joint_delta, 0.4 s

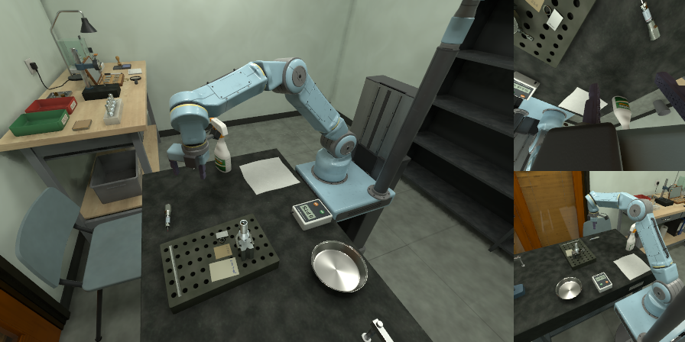R joints -2 39 21 64 -44 96 -65, 647 123 205, -2 -3 -100, 84 -54 0, 72. Torso joints 481. Base. Camera 685 657 630, -29 -73 -62, -94 35 2

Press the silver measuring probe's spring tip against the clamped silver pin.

R534612505412467474316500 B500500500
